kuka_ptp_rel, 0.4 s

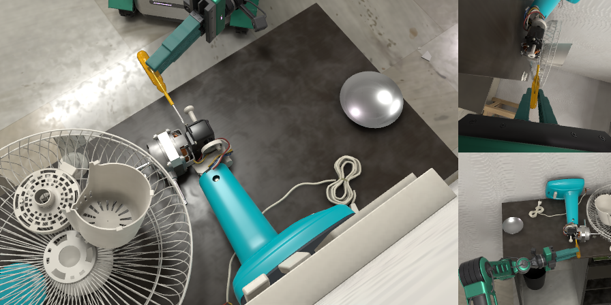R joints -59 61 -22 99 65 -2 -27, 965 155 84, 85 -52 -8, 12 5 99, 17. Camera 1404 372 901, -34 -6 -94, -17 98 0

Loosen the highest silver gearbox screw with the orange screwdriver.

PTP_REL {A1 8.43, A2 -14.42, A3 6.85, A4 -1.08, A5 -16.45, A6 12.03, A7 -6.44}
GRIP(0.0)
